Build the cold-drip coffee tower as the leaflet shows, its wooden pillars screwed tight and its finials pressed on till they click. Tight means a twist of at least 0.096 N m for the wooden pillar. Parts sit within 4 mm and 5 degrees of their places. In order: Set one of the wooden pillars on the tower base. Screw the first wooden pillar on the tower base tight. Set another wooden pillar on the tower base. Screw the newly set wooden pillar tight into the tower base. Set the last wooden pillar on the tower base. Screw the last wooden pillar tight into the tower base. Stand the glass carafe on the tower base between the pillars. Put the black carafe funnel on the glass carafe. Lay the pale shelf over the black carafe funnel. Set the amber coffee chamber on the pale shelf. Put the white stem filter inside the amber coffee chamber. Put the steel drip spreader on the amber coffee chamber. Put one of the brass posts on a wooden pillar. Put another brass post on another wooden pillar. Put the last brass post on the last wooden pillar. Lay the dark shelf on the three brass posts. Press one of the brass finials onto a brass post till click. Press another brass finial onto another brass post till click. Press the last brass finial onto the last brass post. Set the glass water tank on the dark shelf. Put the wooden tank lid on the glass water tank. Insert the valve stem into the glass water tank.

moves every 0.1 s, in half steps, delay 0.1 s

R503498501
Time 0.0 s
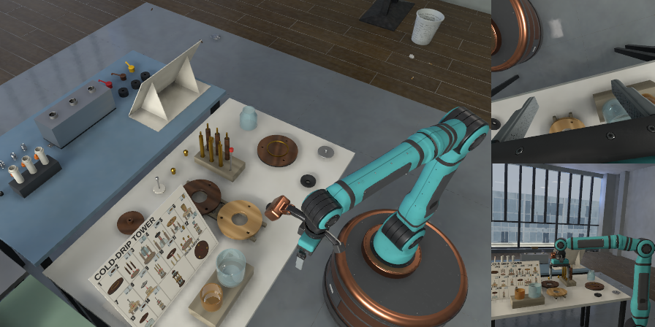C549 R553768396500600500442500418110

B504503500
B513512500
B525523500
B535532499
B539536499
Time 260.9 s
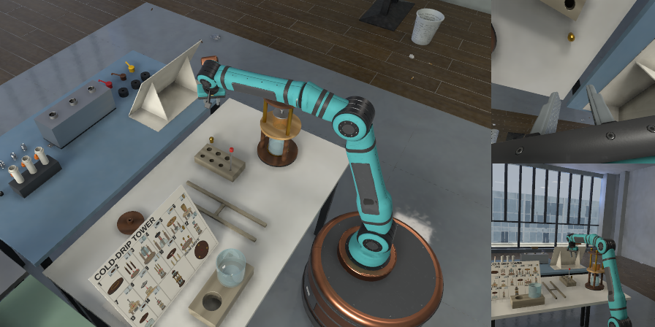C549 R467779578496592539401501489040

R492628505514506503500
R498628504514506503500
R502620503511506502500
R503604501508504502500
R503578501
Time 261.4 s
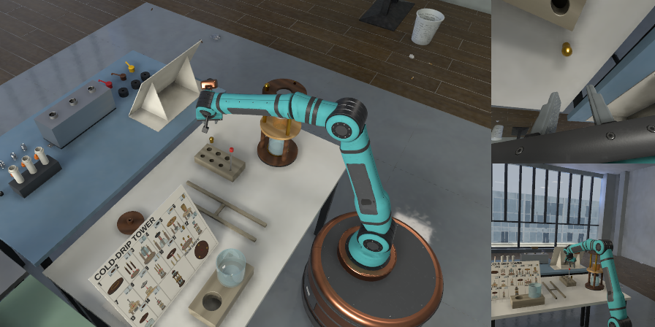C549 R466808579497587548400500494040

R502554499
R503528501
hold
hold
R502496499
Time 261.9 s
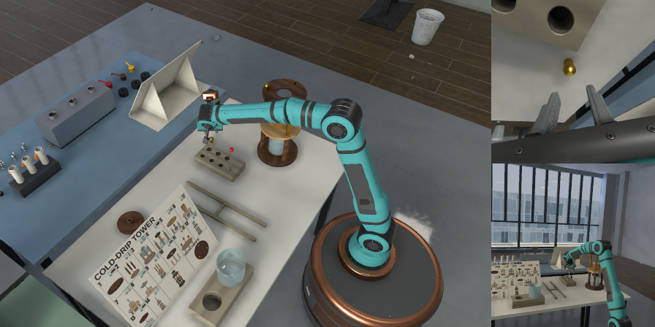C549 R466817579497587550400500494040

hold
R502500499
R502516499
R502536499
R502548499
R502550499
R502540499
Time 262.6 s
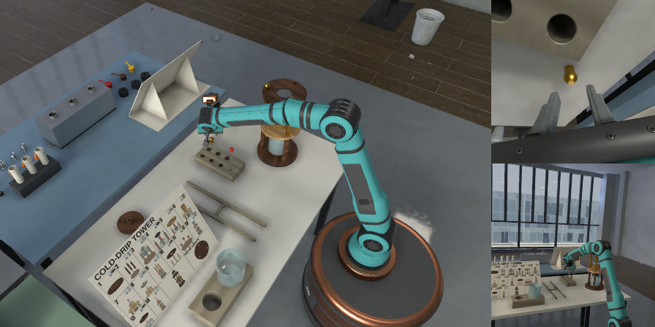C549 R466824579497587550400500494040

R502532499
R502522499
R503516501
R503510501
hold
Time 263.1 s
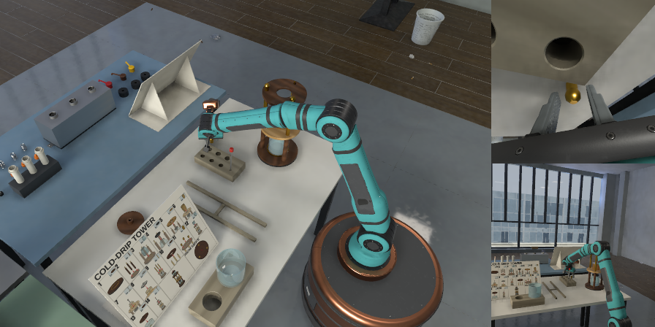C549 R466831579497587550400500494040

hold
R502496499502500499470
hold
hold
hold
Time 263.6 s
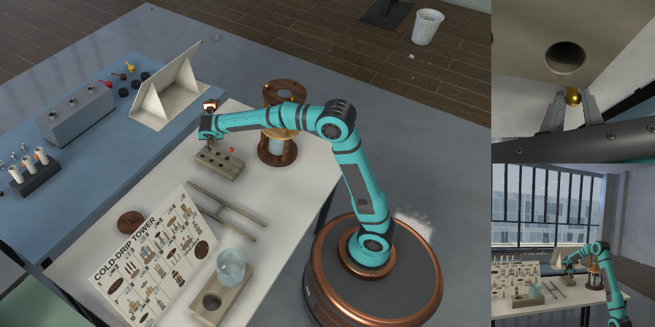C549 R466831579497586550400501494021

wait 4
R501496502
hold
hold
hold
R503472501
R503442501
R503404501
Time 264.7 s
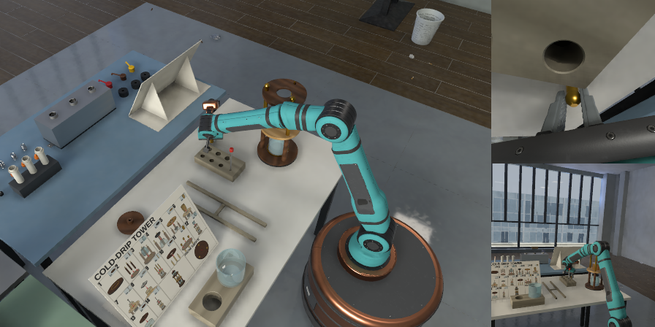C549 R466829579498586550400501494021

R502380499
R502370499
R503364501
R506364501
R510364501
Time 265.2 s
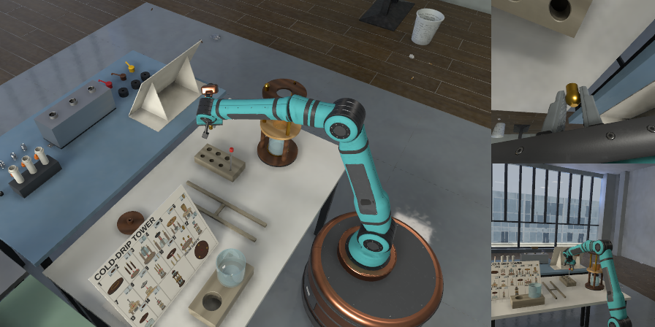C549 R466803579497586550400500494021

R519364500
R528364499
R540368500
R550372500
R564378499
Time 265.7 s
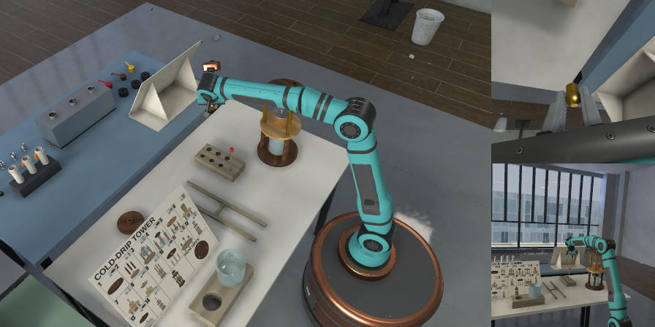C549 R471774579497586550400500494021

R574386500
R585394499
R594402498
R604412499
R613422498
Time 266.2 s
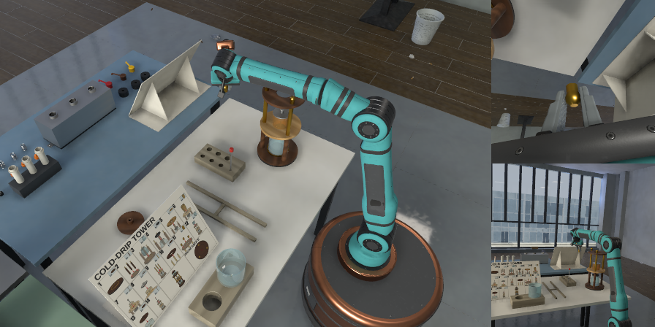C549 R488750579497586550400500494021

R620434498
R625440497500502500500
R628448498
R628452498
R629458497
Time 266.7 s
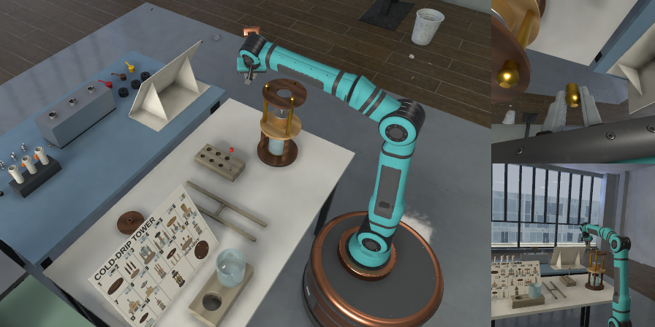C549 R514737578497587550400500494021

R631462496
R632466497
R632474497
R622488497
R605504496
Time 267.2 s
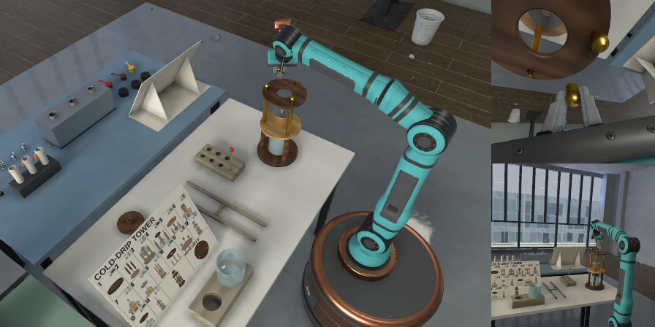C549 R543730578497587550400500494021

R570520497
R538526496
R513520498
hold
hold
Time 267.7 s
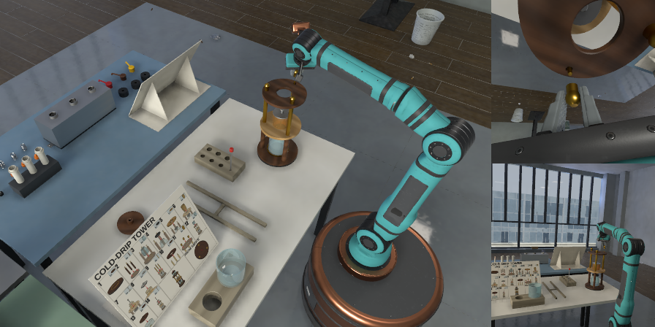C549 R555734578497587550400500495021

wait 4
R502498496
hold
hold
hold
R502500499
R502504499
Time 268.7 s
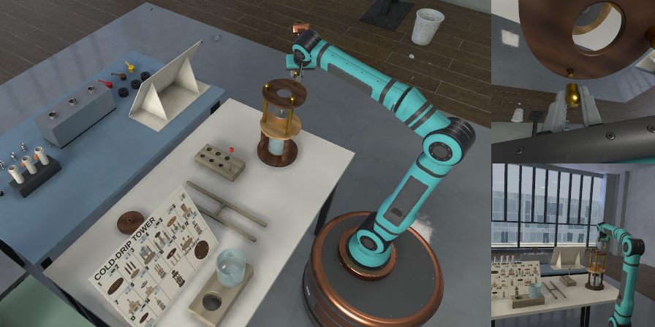C549 R555734578497587550400500495021

R502508499
R502510499
R502510499
R501510497
R501510497
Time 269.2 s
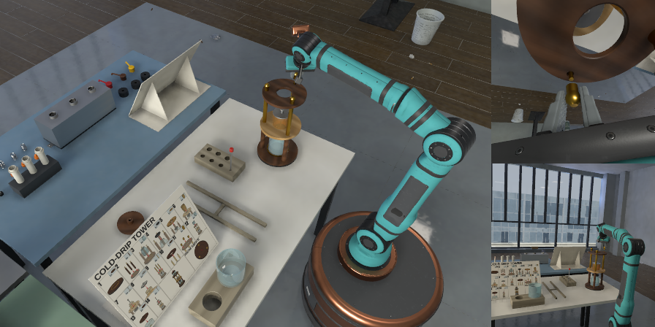C549 R555737578498587550400500495021

R501512497
R502512499
R502512499
R502512499
R502510499
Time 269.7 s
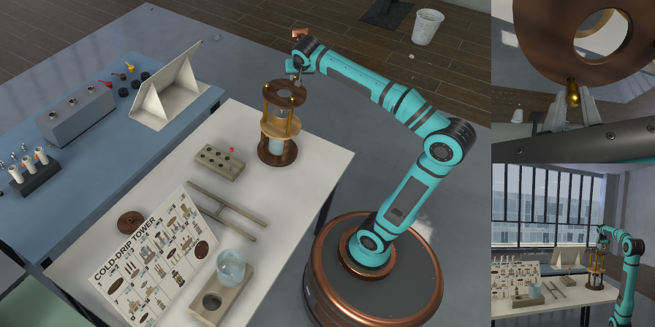C549 R555740578498587550400500495021

R502510499
R502510499
R502510499
R501508497
R502498499
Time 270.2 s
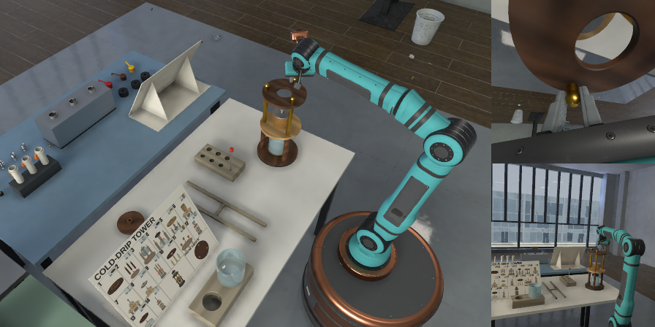C549 R555742578497586550400500495021

R502498499
hold
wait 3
R502502499
R502508499
R502510499
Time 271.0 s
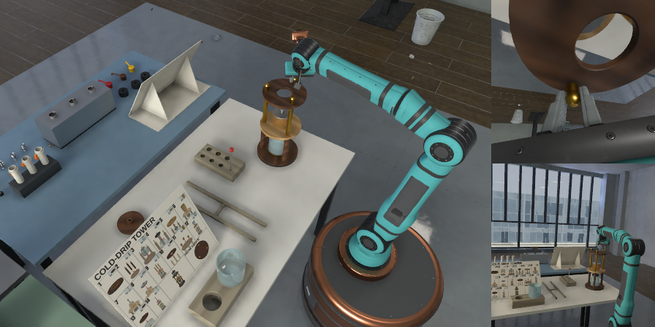C549 R555742578497586550400500495021

R502512499
R502514499
hold
R500508500
R501502502
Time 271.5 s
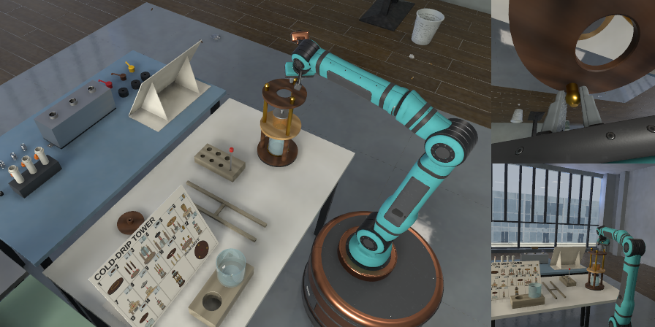C549 R555742577497586551400500495021

R501498502
R503494501
R502492499
hold
hold
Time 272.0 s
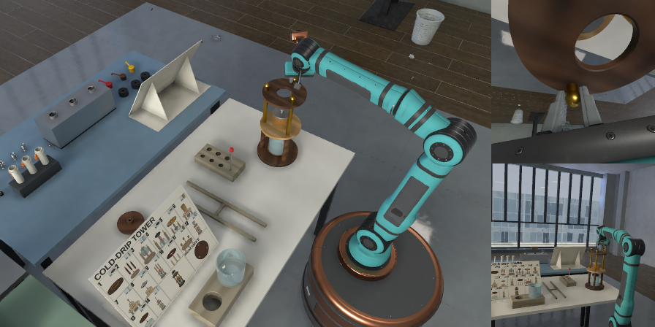C549 R555742578498587550400500495021

hold
R503498498
R503502498500500500516
hold
hold
hold
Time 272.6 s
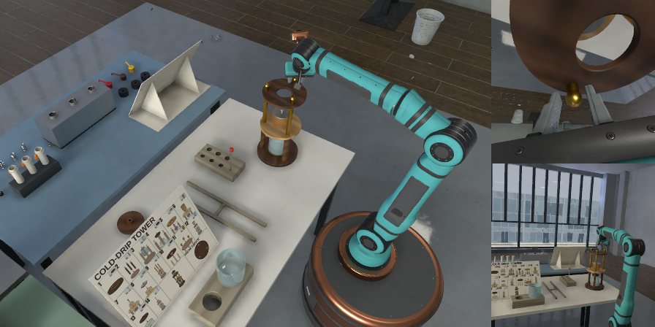C549 R555743578498587550400500495037

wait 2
R502474499
R498448494
R492422474498500501500
R482416447498500501540
R472438413496500501540
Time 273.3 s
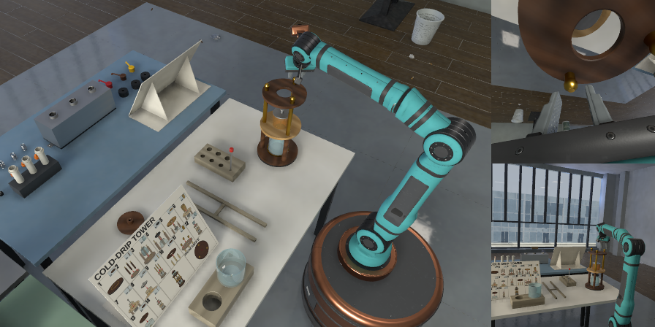C549 R553732574497587549400500495049

R462468391493500500540
R458500377490500499539
R457516375488498500500
R457530375487498499500
R458536377487500499500
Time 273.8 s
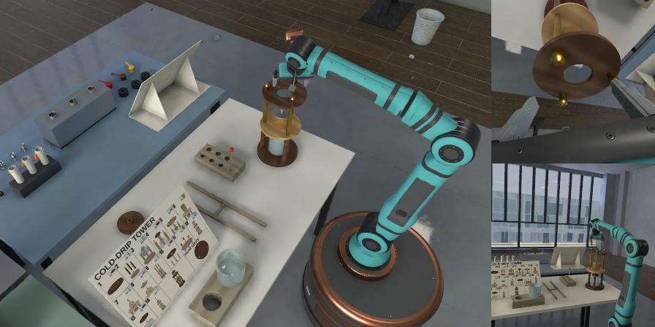C549 R544730549497590544400500494110

R458540377487500499500
R460542376488500500500
R460544376487500502500
R458544377486500500500
R459546379486500500500
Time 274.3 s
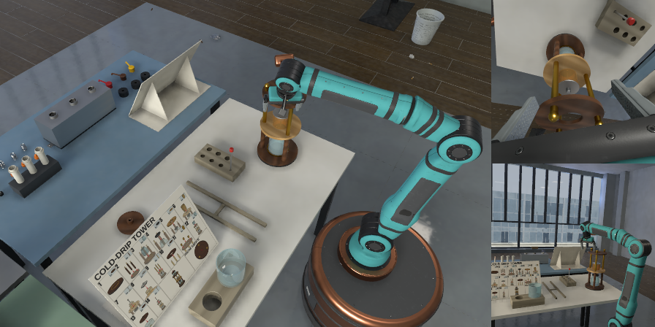C549 R535739522498593537400500495110

R459546379487500499500
R459546379487500499500
R459546379487500499500
R458544377486500500500
R458544377486500500500
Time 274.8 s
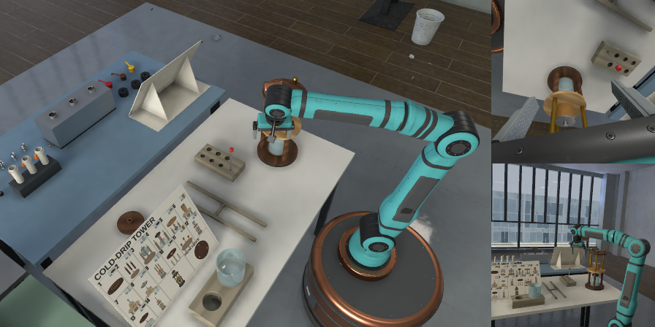C549 R526749496499596529400500495110

R459544379486498500500
R459546379486498500500
R459546379487500499500
R459546379487500499500
R459544379488500500500
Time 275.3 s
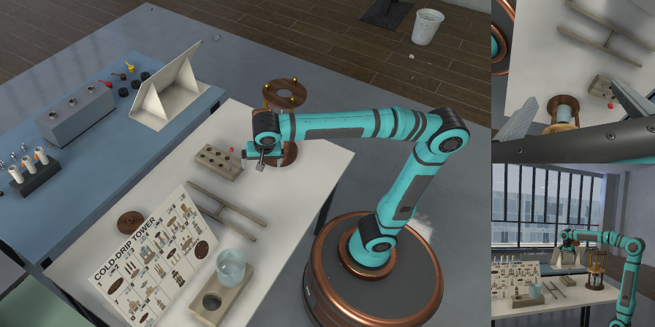C549 R516759469499598520400500494110

R459544379487500502500
R459544379486500500500
R459546379486500500500
R459546379487500499500
R459546379488500500500
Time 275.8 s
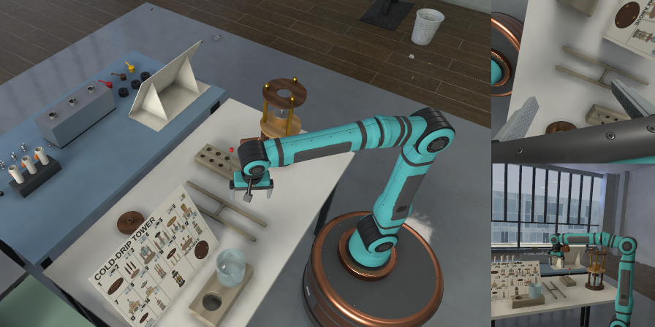C549 R507769443499599512400500494110

R460546380487500499500
R460548380486500500500
R461550382486500500500
R461550385488500500500
R463550395491500501500
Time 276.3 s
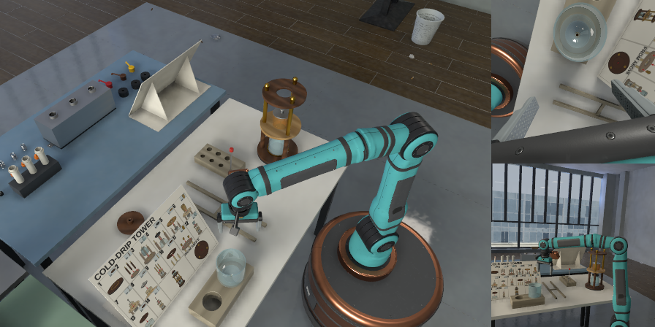C549 R498780417500600503400500494110

R469550408
R479542435496500501500
R488534460
R495518482
hold
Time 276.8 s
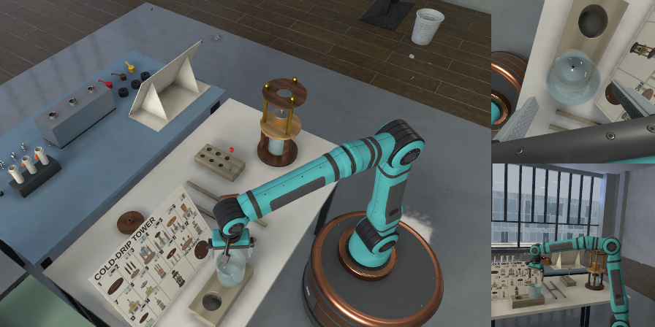C549 R493789403500600501400500494110

hold
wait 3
R502498503
hold
hold
hold
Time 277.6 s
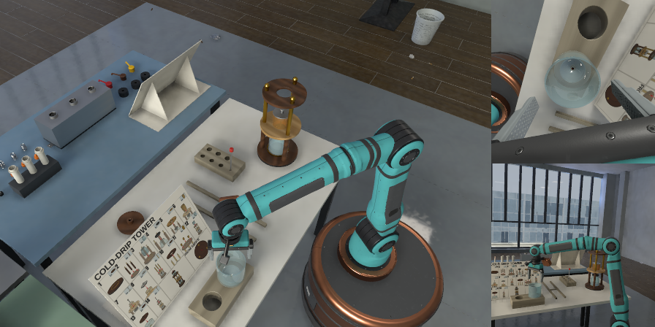C549 R493789403500600500400500494110

R503520501
R504544502
R504564502
R503566501
R504554499
R503540501
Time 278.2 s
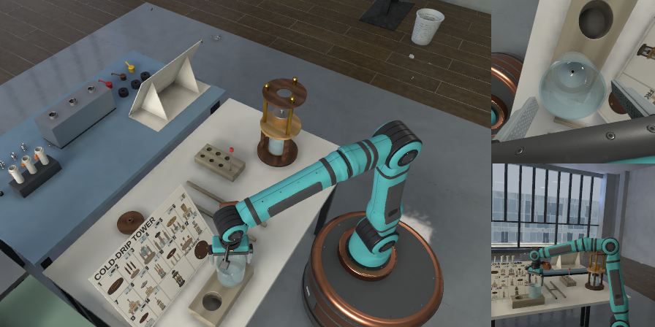C549 R493800403500600500400500494110

R503528501
R503520501
R503512501
R503504501
hold
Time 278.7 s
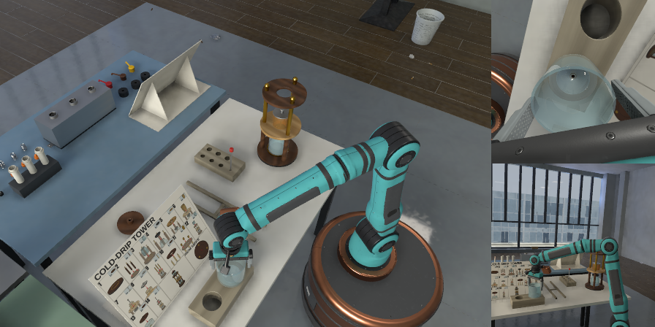C549 R493806403500600500400500494110

R502498499500500500477
hold
hold
hold
hold
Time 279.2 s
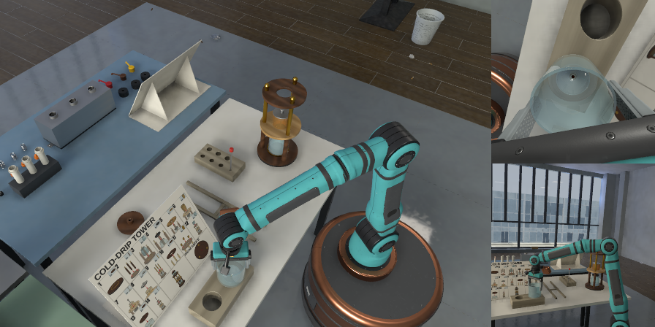C549 R493806403500600500400500494100

hold
R503474501
R503448501
R503422501
R504408502
R505396508
R506382517
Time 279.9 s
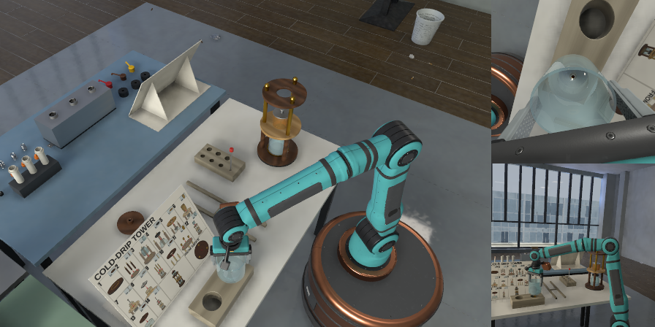C549 R493794403500600501400500494100

R512374533
R516376547
R523384564
R527394578
R530404590
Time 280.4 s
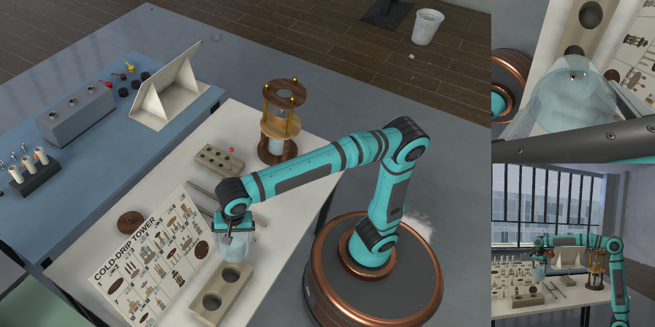C549 R496768413500600500400500494100

R535414597
R536422603
R538430609
R538438614
R539444618
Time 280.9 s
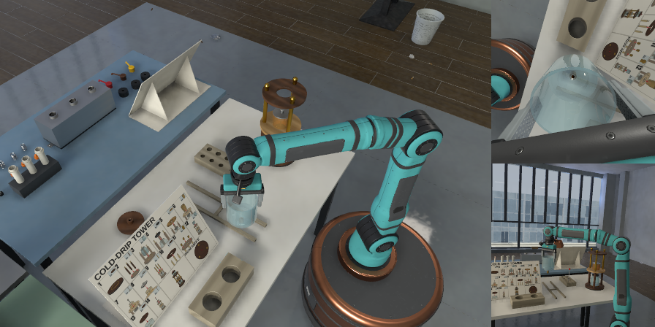C549 R503751435500600500400500494100

R540450620
R541452621
R541454621
R541454621
R541454621
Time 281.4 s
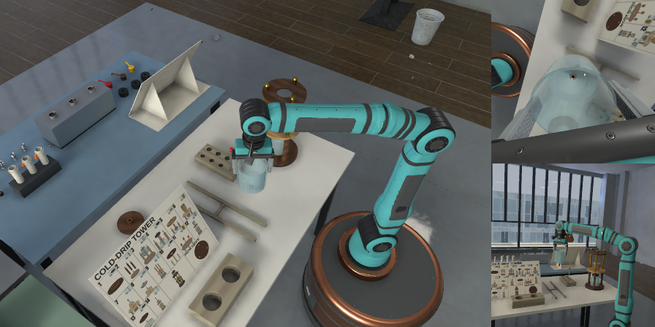C549 R511740461500600500400500494100

R541454621
R541454621
R541454621
R541456621
R541454621
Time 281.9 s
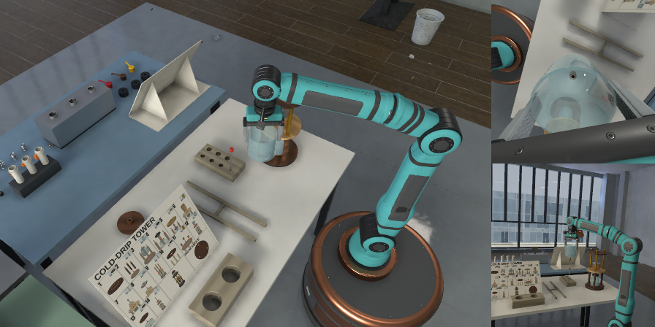C549 R519731487500600500400500494100

R541454621
R541454621
R539454622
R539456622
R539458622
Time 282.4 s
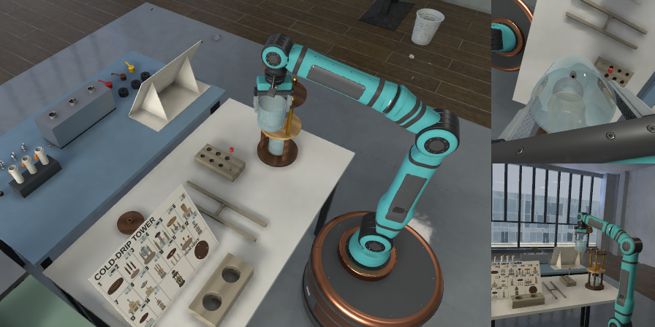C549 R528721514500600500400500494100

R539458622
R539460622
R540462624
R540468624
R540474624
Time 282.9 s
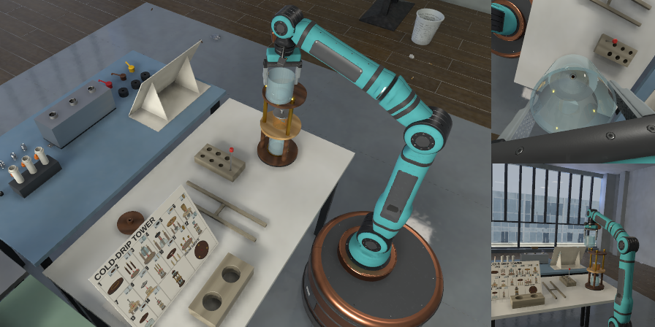C549 R536712541500600500400500494100

R538488614
R534504600
R522520567
R511528536
R505520511
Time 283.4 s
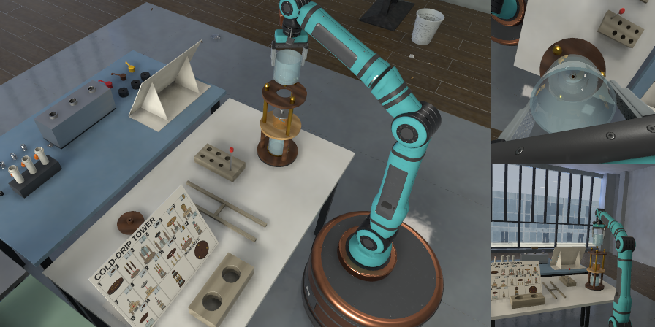C549 R543712562500600500400500494100

R501508502
hold
hold
hold
hold
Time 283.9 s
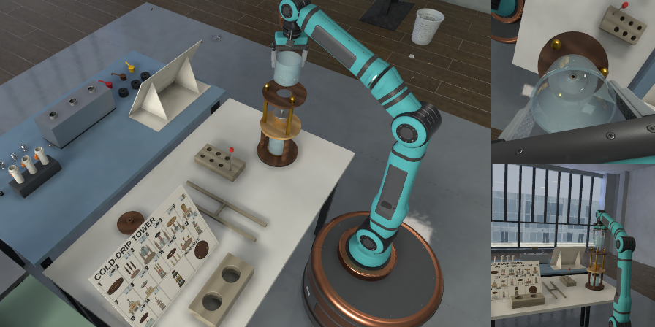C549 R544715563500600500400500494100

R501498494
hold
hold
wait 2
R502512499
R503530498
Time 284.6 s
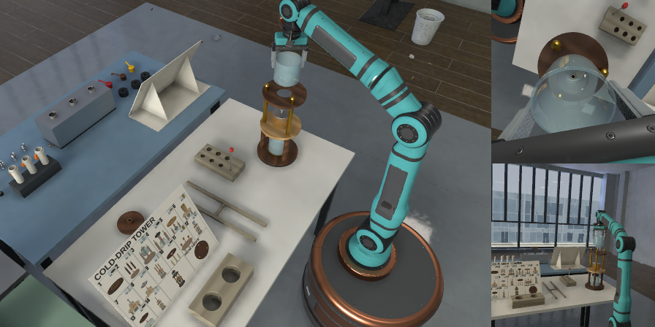C549 R543715563500600500400500494100

R503544498
R501548497
R501548497
R501546497
R503536498
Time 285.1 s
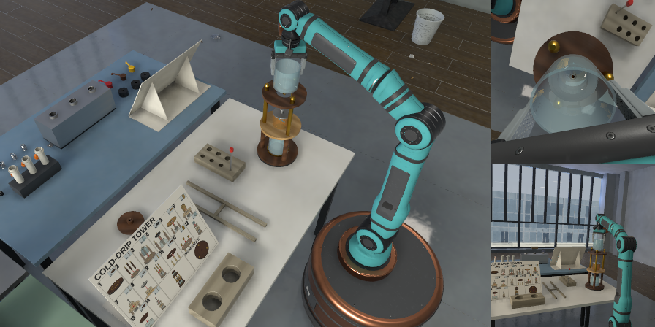C549 R543725563500600500400500494100

R502524499
R502516499
R502510499
hold
hold
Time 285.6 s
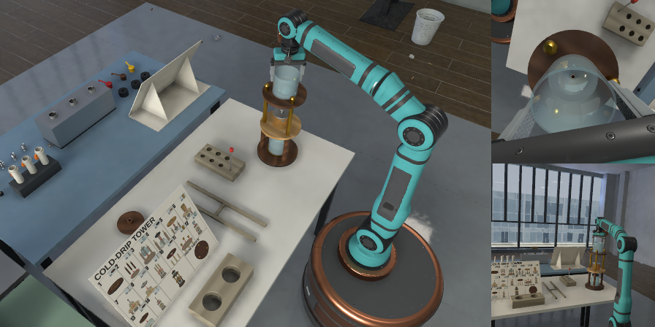C549 R544731563500600500400500494100

hold
R501498497502500499510
hold
hold
hold
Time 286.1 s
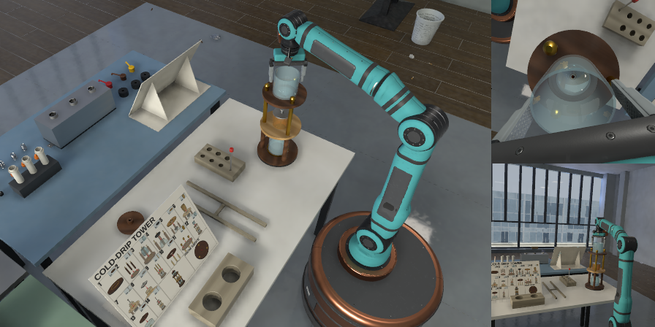C549 R544731562500600501400500494110

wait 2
R502472499
R499444496
R487416480501496502500
R468410459501490502460
R440436437503480501460
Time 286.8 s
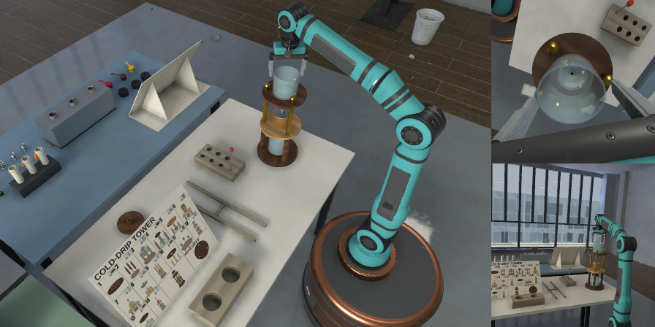C549 R541720560500600501400500492104

R415472424504472499460
R398510421506462501460
R393530424507456503500
R394544426508452505500
R395550430506450506500
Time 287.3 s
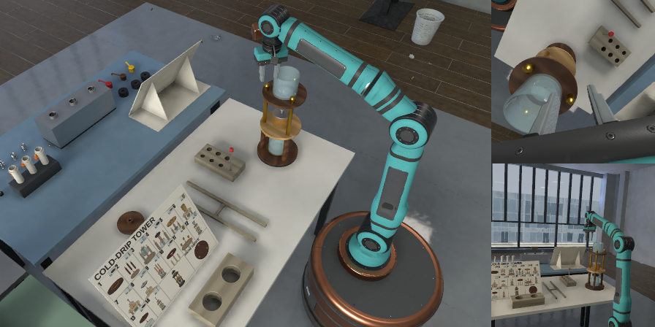C549 R520720544498600506406501465042

R394556433506450506500
R395560435506450506500
R395562435506450506500
R397562434504448507500
R395564435504450507500
